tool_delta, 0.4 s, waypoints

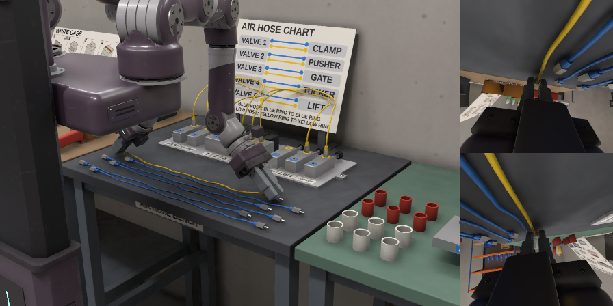R 95 594 1335, 57 69 -46, 63 0 78, 13. L -340 594 1688, -57 69 44, -61 0 -79, 13. Base. Camera 621, -1 34 94, 100 2 0

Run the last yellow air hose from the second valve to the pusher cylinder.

R436521437514537536487 L460483415509540478487 B500500500
